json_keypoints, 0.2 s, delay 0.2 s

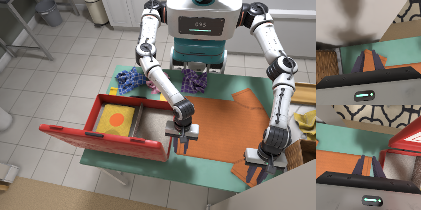R 660 -21 58, 27 0 -96, 0 -100 0, 30. L 734 287 52, 36 1 -93, 1 -100 0, 29. Base. Camera 932 14 932, -48 -18 -86, -19 98 -9
{"right": {"points": [627.9, -20.2, 173.3, 660.1, 4.2, 57.6, 660.0, -45.4, 57.8]}, "left": {"points": [691.0, 285.9, 164.6, 733.9, 261.8, 52.4, 733.5, 311.3, 52.5]}, "base": [0.0, 0.0, 0.000]}

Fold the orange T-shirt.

{"right": {"points": [630.1, -20.8, 166.6, 661.0, 4.2, 50.7, 661.3, -45.4, 50.7]}, "left": {"points": [692.4, 285.6, 162.5, 735.7, 261.6, 50.5, 735.4, 311.1, 50.7]}, "base": [-0.2, 0.0, 0.000]}
